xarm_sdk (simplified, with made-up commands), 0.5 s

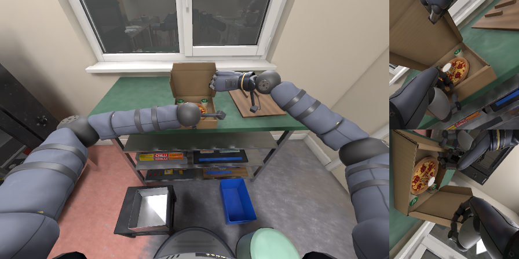R 689 -97 179, 95 21 -22, -23 97 -11, 0, tips 18 37 106, 20 51 108, 6 45 63, -10 43 56, -22 42 50. L 570 2 30, 21 -1 -98, -98 -1 -21, 1, tips 18 -34 106, 19 -56 108, 6 -45 63, -10 -43 56, -22 -42 51. Base. Head 0 46. Camera 130 0 443, 70 0 -72, 0 -100 0
right.set_servo_cartesian([689.0, -96.5, 179.2, -154.4, 75.8, -141.6])
right.set_gripper_position(0)
right.move_thumb(17.6, 37.1, 106.0)
right.move_index(19.5, 50.9, 107.7)
right.move_middle(6.4, 45.1, 63.0)
right.move_ring(-9.8, 42.7, 56.1)
right.move_little(-21.8, 41.8, 50.5)
left.set_servo_cartesian([570.4, 1.5, 29.9, -168.1, -0.5, -89.5])
left.set_gripper_position(6)
left.move_thumb(18.2, -34.5, 106.0)
left.move_index(18.9, -55.7, 108.0)
left.move_middle(6.4, -44.6, 62.9)
left.move_ring(-10.1, -42.9, 55.9)
left.move_little(-21.8, -41.8, 51.1)
base.move(0.0, 0.0, 0.0)
head.move(0.0, 45.8)

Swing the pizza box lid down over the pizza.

right.set_servo_cartesian([694.7, -37.4, 178.7, -154.2, 76.3, -136.3])
right.set_gripper_position(5)
right.move_thumb(18.9, 47.1, 100.2)
right.move_index(21.3, 41.1, 101.3)
right.move_middle(6.4, 44.4, 62.7)
right.move_ring(-9.9, 42.9, 56.1)
right.move_little(-21.5, 41.8, 50.3)
left.set_servo_cartesian([568.7, 49.7, 28.6, -168.2, -0.1, -84.4])
left.set_gripper_position(0)
left.move_thumb(19.9, -41.5, 103.0)
left.move_index(20.4, -47.7, 103.2)
left.move_middle(6.4, -44.6, 62.8)
left.move_ring(-10.2, -43.2, 55.6)
left.move_little(-21.1, -41.0, 51.8)
base.move(0.0, 0.0, -4.5)
